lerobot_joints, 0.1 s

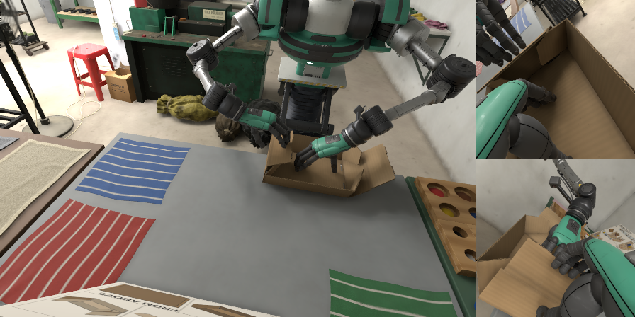R joints 52 48 -47 88 -62 68 107, 501 -120 883, 1 42 -91, 0 91 42, 55, tips 15 12 124, 21 82 125, 4 82 125, -12 82 122, -28 84 109. L joints 79 37 -86 88 -78 52 132, 501 26 815, 1 -2 -100, -2 100 -3, 96, tips 15 10 124, 21 -101 126, 3 -105 125, -13 -106 122, -28 -102 104. Torso joints 229. Base. Camera 1157 -123 1357, -75 -12 -65, -19 98 5
{"right_j1.pos": 52.3, "right_j2.pos": 48.0, "right_j3.pos": -46.8, "right_j4.pos": 87.8, "right_j5.pos": -61.7, "right_j6.pos": 68.1, "right_j7.pos": 107.3, "right_grip.pos": 58, "right_thumb_x.pos": 15.3, "right_thumb_y.pos": 11.5, "right_thumb_z.pos": 124.3, "right_index_x.pos": 21.1, "right_index_y.pos": 81.9, "right_index_z.pos": 125.0, "right_middle_x.pos": 4.2, "right_middle_y.pos": 81.9, "right_middle_z.pos": 125.2, "right_ring_x.pos": -12.4, "right_ring_y.pos": 82.3, "right_ring_z.pos": 121.5, "right_little_x.pos": -27.8, "right_little_y.pos": 84.2, "right_little_z.pos": 109.3, "left_j1.pos": 78.6, "left_j2.pos": 36.6, "left_j3.pos": -86.1, "left_j4.pos": 87.6, "left_j5.pos": -77.9, "left_j6.pos": 52.3, "left_j7.pos": 131.5, "left_grip.pos": 100, "left_thumb_x.pos": 15.4, "left_thumb_y.pos": 10.3, "left_thumb_z.pos": 123.6, "left_index_x.pos": 20.7, "left_index_y.pos": -100.6, "left_index_z.pos": 125.8, "left_middle_x.pos": 3.5, "left_middle_y.pos": -105.2, "left_middle_z.pos": 125.0, "left_ring_x.pos": -12.5, "left_ring_y.pos": -106.3, "left_ring_z.pos": 121.7, "left_little_x.pos": -27.7, "left_little_y.pos": -101.8, "left_little_z.pos": 103.6, "t1.pos": 228.5, "forward.pos": 0.0, "left.pos": 0.0, "turn_left.pos": 0.0}

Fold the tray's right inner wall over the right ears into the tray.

{"right_j1.pos": 52.4, "right_j2.pos": 47.2, "right_j3.pos": -47.3, "right_j4.pos": 87.3, "right_j5.pos": -62.3, "right_j6.pos": 67.7, "right_j7.pos": 107.3, "right_grip.pos": 58, "right_thumb_x.pos": 15.4, "right_thumb_y.pos": 11.6, "right_thumb_z.pos": 124.3, "right_index_x.pos": 21.1, "right_index_y.pos": 82.0, "right_index_z.pos": 124.9, "right_middle_x.pos": 4.2, "right_middle_y.pos": 81.8, "right_middle_z.pos": 125.4, "right_ring_x.pos": -12.4, "right_ring_y.pos": 82.5, "right_ring_z.pos": 121.5, "right_little_x.pos": -27.7, "right_little_y.pos": 84.4, "right_little_z.pos": 109.2, "left_j1.pos": 78.5, "left_j2.pos": 36.0, "left_j3.pos": -86.7, "left_j4.pos": 86.7, "left_j5.pos": -78.2, "left_j6.pos": 52.8, "left_j7.pos": 131.4, "left_grip.pos": 100, "left_thumb_x.pos": 15.3, "left_thumb_y.pos": 11.1, "left_thumb_z.pos": 123.7, "left_index_x.pos": 20.9, "left_index_y.pos": -104.5, "left_index_z.pos": 125.1, "left_middle_x.pos": 4.5, "left_middle_y.pos": -104.8, "left_middle_z.pos": 125.8, "left_ring_x.pos": -12.6, "left_ring_y.pos": -106.7, "left_ring_z.pos": 122.1, "left_little_x.pos": -28.3, "left_little_y.pos": -104.0, "left_little_z.pos": 101.8, "t1.pos": 228.1, "forward.pos": 0.0, "left.pos": 0.0, "turn_left.pos": 0.0}
